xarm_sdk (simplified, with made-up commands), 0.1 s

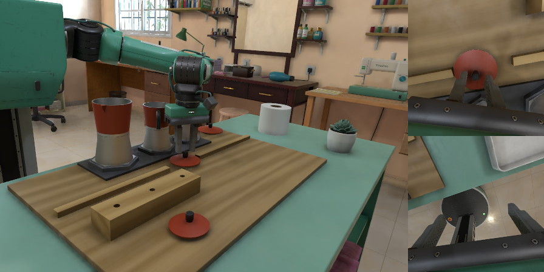R 380 -197 267, 1 0 -100, 0 -100 0, 110. L 518 334 58, -1 0 -100, -22 -98 1, 31. Base. Camera 1099 -144 337, -69 65 -31, 67 74 6
right.set_servo_cartesian([380.5, -196.8, 266.5, 179.9, -0.3, 0.0])
right.set_gripper_position(850)
left.set_servo_cartesian([518.1, 333.7, 57.7, 179.7, 0.4, -12.7])
left.set_gripper_position(241)
base.move(0.0, 0.0, 0.0)

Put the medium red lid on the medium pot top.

right.set_servo_cartesian([380.3, -196.7, 266.6, 179.9, -0.3, 0.0])
left.set_servo_cartesian([518.0, 334.3, 46.7, 179.7, 0.3, -12.7])
